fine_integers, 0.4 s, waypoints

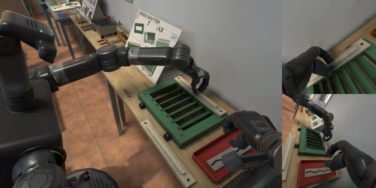R 555 -329 180, 18 30 -94, 47 81 35, 15, tips 15 31 124, 23 62 125, 6 62 125, -10 40 66, -21 39 59. L 719 -50 67, 1 -3 -100, -100 6 -1, 12, tips 15 -32 124, 23 -60 125, 6 -58 125, -10 -43 56, -22 -42 51. Base. Camera 222 -463 592, 34 67 -66, 87 -49 -5
55504,-32863,18029,7749,29005,5149,1534,1463,3149,12409,2326,6178,12486,623,6190,12501,-983,4039,6573,-2121,3875,5913,71950,-5049,6740,21465,-22771,419,1151,1519,-3247,12436,2311,-5976,12460,645,-5820,12519,-1003,-4314,5580,-2168,-4155,5125,0,0,0

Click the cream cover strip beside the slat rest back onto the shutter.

55592,-32874,17966,7758,29017,5151,1537,1458,3129,12404,2327,6202,12484,621,6197,12499,-987,4009,6525,-2090,3878,5918,71922,-5041,5551,21459,-22707,270,0,1620,-4477,12025,2314,-5794,12365,546,-5136,12218,-1035,-4260,5592,-2124,-4154,5129,0,1,0
